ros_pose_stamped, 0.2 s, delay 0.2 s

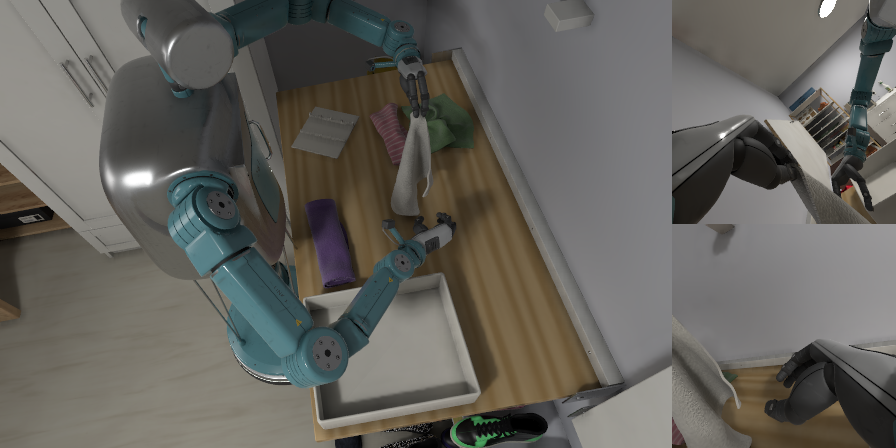R 501 -131 950, 16 83 -53, 99 -16 5, 30, tips 15 24 125, 21 69 125, 4 70 125. L 513 45 1143, -1 -76 -65, -6 64 -76, 0, tips 13 -38 125, 22 -48 125, 4 -48 125. Base. Camera 252 -715 1915, 2 55 -84, 98 -19 -11
right_pose: {position: {x: 0.5012, y: -0.1313, z: 0.9501}, orientation: {x: -0.657, y: -0.576, z: -0.385, w: 0.297}}
right_gripper: {position: 0.0302}
right_thumb: {thumb_x: 0.0153, thumb_y: 0.0240, thumb_z: 0.1247}
right_index: {index_x: 0.0207, index_y: 0.0688, index_z: 0.1249}
right_middle: {middle_x: 0.0043, middle_y: 0.0696, middle_z: 0.1250}
left_pose: {position: {x: 0.5126, y: 0.0451, z: 1.1426}, orientation: {x: 0.027, y: -0.907, z: 0.421, w: 0.016}}
left_gripper: {position: 0.0000}
left_thumb: {thumb_x: 0.0133, thumb_y: -0.0382, thumb_z: 0.1247}
left_index: {index_x: 0.0217, index_y: -0.0476, index_z: 0.1248}
left_middle: {middle_x: 0.0044, middle_y: -0.0484, middle_z: 0.1248}
base: {forward: 0.0000, left: 0.0000, turn_left: 0.000}

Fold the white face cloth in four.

right_pose: {position: {x: 0.5006, y: -0.1029, z: 0.9456}, orientation: {x: -0.701, y: -0.508, z: -0.420, w: 0.273}}
right_thumb: {thumb_x: 0.0154, thumb_y: 0.0240, thumb_z: 0.1248}
right_middle: {middle_x: 0.0045, middle_y: 0.0699, middle_z: 0.1250}
left_pose: {position: {x: 0.5125, y: 0.0450, z: 1.1426}, orientation: {x: 0.027, y: -0.907, z: 0.421, w: 0.016}}
left_gripper: {position: 0.0003}
left_thumb: {thumb_x: 0.0182, thumb_y: -0.0636, thumb_z: 0.1134}
left_index: {index_x: 0.0192, index_y: -0.0326, index_z: 0.1173}
left_middle: {middle_x: 0.0049, middle_y: -0.0409, middle_z: 0.1208}
base: {forward: -0.0001, left: 0.0000, turn_left: 0.000}
